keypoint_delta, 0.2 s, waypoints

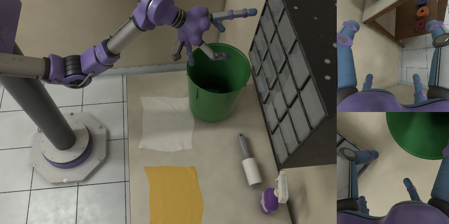R 174 808 718, 80 60 3, -4 0 100, 100, tips 0 -60 179, 145 0 158, 0 59 179, -146 0 158. L -55 1115 1243, 48 57 -66, -79 -5 -61, 195, tips 0 110 179, 110 0 179, 0 -110 179, -110 0 179. Camera 1214, -1 87 49, 100 1 0

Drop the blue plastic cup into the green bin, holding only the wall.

R483486499494510474492510525t500488500i500500500m500513500r500500500 L500500500
